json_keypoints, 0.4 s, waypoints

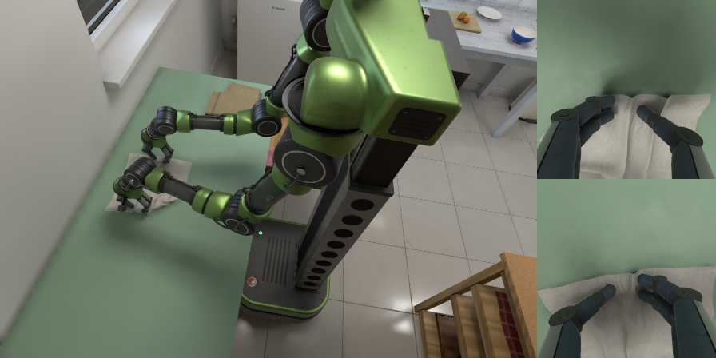R 601 -123 159, -2 0 -100, -100 1 2, 29, tips 0 -23 145, 12 23 146, -12 23 147. L 603 105 159, -2 -1 -100, 100 2 -2, 29, tips 0 22 145, 12 -24 147, -12 -24 147. Base. Camera 147 617 1190, 1 -58 -82, -98 -15 9
{"right": {"points": [602.8, -122.6, 278.7, 625.4, -123.1, 158.3, 576.3, -122.4, 159.1], "thumb": [0.0, -23.2, 145.0], "index": [11.5, 23.2, 146.4], "middle": [-11.5, 22.9, 146.6]}, "left": {"points": [605.2, 106.1, 278.9, 627.5, 105.8, 158.5, 578.2, 104.7, 159.4], "thumb": [0.0, 22.5, 145.2], "index": [11.5, -23.8, 146.7], "middle": [-11.5, -24.0, 146.8]}, "base": [0.0, 0.0, 0.000]}

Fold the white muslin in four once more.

{"right": {"points": [603.7, -123.5, 275.0, 615.5, -123.5, 154.7, 586.1, -122.6, 155.4], "thumb": [0.0, -9.6, 141.2], "index": [11.5, 11.8, 143.6], "middle": [-11.5, 11.5, 143.8]}, "left": {"points": [605.9, 105.7, 275.1, 619.0, 105.2, 154.8, 587.0, 104.5, 155.6], "thumb": [0.0, 10.5, 141.2], "index": [11.5, -13.8, 143.8], "middle": [-11.5, -14.0, 143.9]}, "base": [0.0, -0.2, 0.000]}
